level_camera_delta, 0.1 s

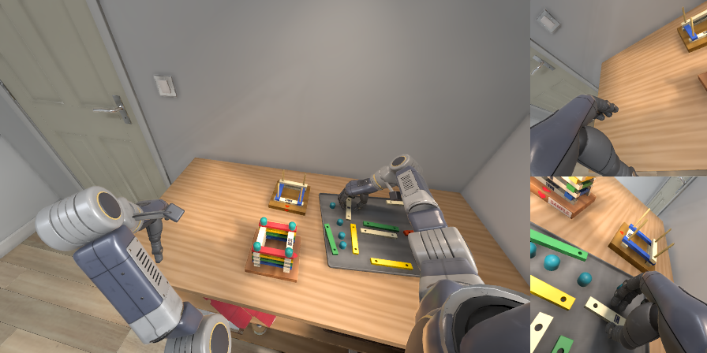R 331 596 533, 0 100 0, -95 0 32, 24, tips 15 27 124, 24 66 125, 7 66 126, -10 40 66, -22 39 60. L -243 423 289, 0 100 0, 13 0 -99, 96, tips 15 12 123, 21 -106 124, 4 -106 125, -13 -107 122, -28 -104 102. Base. Camera 626, 0 64 77, 100 0 0

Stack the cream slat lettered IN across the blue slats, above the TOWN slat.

R500511500500500499499t500500500i500500500m500500500r500500500l500500500 L500500500 B500500500
